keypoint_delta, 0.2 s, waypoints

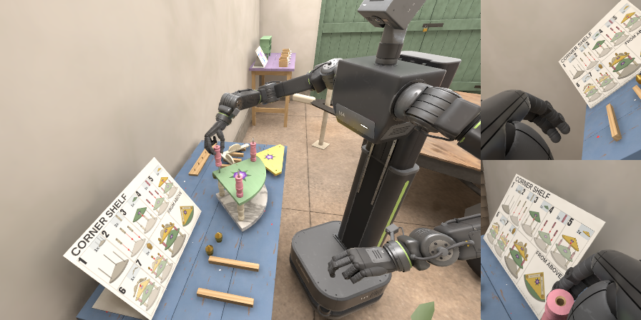R -111 474 779, 15 88 -45, -95 1 -30, 17, tips 13 22 105, 20 50 106, 5 54 105, -9 36 48, -18 34 44. L 219 552 322, -50 86 -3, 86 50 4, 36, tips 13 -15 104, 20 -63 105, 5 -63 105, -9 -34 56, -18 -33 50. Base. Camera 729, -2 55 83, 100 4 0

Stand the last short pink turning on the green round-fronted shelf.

R501533500485501495513500504t500508498i499496499m501496499r500500500l500500500 L500500500504503500496498499t500500500i500500500m500500500r500500500l500500500 B500500500
